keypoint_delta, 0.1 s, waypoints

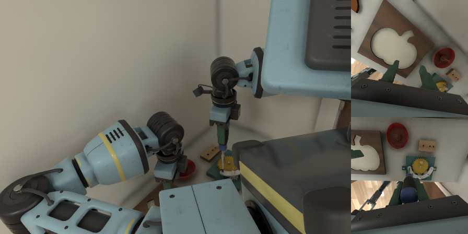R 98 505 626, 0 100 1, 43 -1 90, 29. L -63 577 517, -1 100 9, 28 -9 96, 54. Base. Camera 695, -5 56 83, 100 9 0

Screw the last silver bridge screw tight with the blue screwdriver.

R498502500502499538497500464 L500501500499501499500500499 B500500500
